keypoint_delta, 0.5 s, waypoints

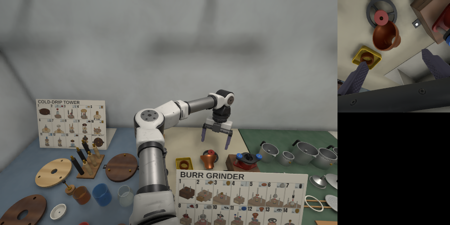R 221 542 480, -8 96 -28, 87 -7 -50, 102. Base. Camera 1483, 0 60 80, 100 0 0

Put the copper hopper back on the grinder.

R478566540504482408537500534 B500500500
